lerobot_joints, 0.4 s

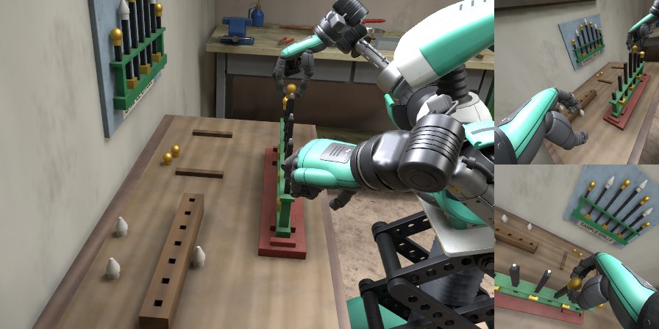R joints 136 41 -76 118 88 -101 88, 453 -65 278, 4 11 -99, 99 -17 2, 18, tips 16 29 124, 24 63 126, 6 62 125, -10 43 56, -22 42 51. L joints 128 100 -76 102 131 -83 -12, 418 388 279, 3 -43 -90, -85 47 -25, 42, tips 15 -18 125, 24 -76 126, 6 -75 125, -10 -40 66, -21 -39 60. Torso joints 130. Base. Camera 497 935 615, 5 -88 -48, -100 -8 5
{"right_j1.pos": 136.0, "right_j2.pos": 41.0, "right_j3.pos": -75.7, "right_j4.pos": 118.4, "right_j5.pos": 87.9, "right_j6.pos": -101.2, "right_j7.pos": 88.1, "right_grip.pos": 19, "right_thumb_x.pos": 15.8, "right_thumb_y.pos": 29.5, "right_thumb_z.pos": 124.3, "right_index_x.pos": 23.8, "right_index_y.pos": 63.3, "right_index_z.pos": 125.6, "right_middle_x.pos": 6.4, "right_middle_y.pos": 62.4, "right_middle_z.pos": 125.3, "right_ring_x.pos": -9.9, "right_ring_y.pos": 42.9, "right_ring_z.pos": 56.2, "right_little_x.pos": -21.8, "right_little_y.pos": 41.7, "right_little_z.pos": 50.8, "left_j1.pos": 128.3, "left_j2.pos": 100.1, "left_j3.pos": -75.7, "left_j4.pos": 101.8, "left_j5.pos": 131.1, "left_j6.pos": -83.1, "left_j7.pos": -11.6, "left_grip.pos": 44, "left_thumb_x.pos": 14.8, "left_thumb_y.pos": -18.0, "left_thumb_z.pos": 124.6, "left_index_x.pos": 23.8, "left_index_y.pos": -75.6, "left_index_z.pos": 125.9, "left_middle_x.pos": 5.8, "left_middle_y.pos": -75.1, "left_middle_z.pos": 125.1, "left_ring_x.pos": -9.8, "left_ring_y.pos": -40.0, "left_ring_z.pos": 66.0, "left_little_x.pos": -20.9, "left_little_y.pos": -39.4, "left_little_z.pos": 59.5, "t1.pos": 129.6, "forward.pos": 0.0, "left.pos": 0.0, "turn_left.pos": 0.0}

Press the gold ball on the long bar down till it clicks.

{"right_j1.pos": 136.8, "right_j2.pos": 40.5, "right_j3.pos": -74.9, "right_j4.pos": 117.0, "right_j5.pos": 88.8, "right_j6.pos": -102.1, "right_j7.pos": 87.3, "right_grip.pos": 32, "right_thumb_x.pos": 15.8, "right_thumb_y.pos": 24.1, "right_thumb_z.pos": 124.3, "right_index_x.pos": 23.8, "right_index_y.pos": 69.6, "right_index_z.pos": 125.6, "right_middle_x.pos": 6.5, "right_middle_y.pos": 69.8, "right_middle_z.pos": 125.3, "right_ring_x.pos": -9.9, "right_ring_y.pos": 41.3, "right_ring_z.pos": 59.8, "right_little_x.pos": -21.3, "right_little_y.pos": 40.1, "right_little_z.pos": 53.9, "left_j1.pos": 128.4, "left_j2.pos": 100.1, "left_j3.pos": -75.7, "left_j4.pos": 101.9, "left_j5.pos": 131.1, "left_j6.pos": -83.2, "left_j7.pos": -11.6, "left_grip.pos": 45, "left_thumb_x.pos": 14.9, "left_thumb_y.pos": -18.1, "left_thumb_z.pos": 124.6, "left_index_x.pos": 23.8, "left_index_y.pos": -75.7, "left_index_z.pos": 125.9, "left_middle_x.pos": 5.8, "left_middle_y.pos": -75.2, "left_middle_z.pos": 125.1, "left_ring_x.pos": -9.9, "left_ring_y.pos": -39.9, "left_ring_z.pos": 65.9, "left_little_x.pos": -20.6, "left_little_y.pos": -39.5, "left_little_z.pos": 59.6, "t1.pos": 129.5, "forward.pos": 0.1, "left.pos": 0.0, "turn_left.pos": 0.0}
